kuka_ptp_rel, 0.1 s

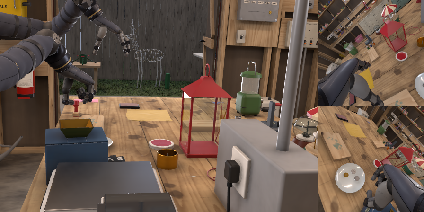R joints 57 42 -63 121 47 -77 41, 490 -93 960, 0 0 -100, 87 49 0, 17, tips 17 24 106, 17 68 107, 6 43 74, -10 40 66, -21 39 59. L joints 77 35 -56 103 52 -98 53, 592 149 1106, 0 0 -100, -100 0 0, 96, tips 15 12 123, 21 -106 124, 4 -106 125, -13 -107 122, -28 -104 102. Torso joints 712. Camera 556 -1194 1224, 16 96 -23, 99 -16 5

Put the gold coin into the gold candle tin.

R: PTP_REL {A1 -0.72, A2 -2.46, A3 -1.59, A4 -2.62, A5 -0.84, A6 1.70, A7 -2.22}
R: GRIP(20.1)
